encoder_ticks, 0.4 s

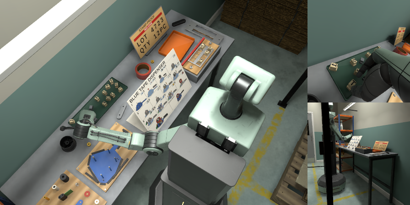R joints -116 38 70 -37 -93 86, -108 672 914, -10 20 -97, 89 45 0, 14, tips 19 33 148, 20 80 150, 8 53 90, -13 48 80. Torso joints 650. Base. Camera -426 -34 2296, 40 29 -87, 55 -84 -2
731,2475,2846,1627,989,3029,14,19,33,148,20,80,150,8,53,90,-13,48,80,650,0,0,2048

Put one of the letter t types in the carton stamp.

713,2595,2622,1600,887,3305,14,19,34,148,20,80,150,8,52,89,-13,48,79,650,0,0,2048
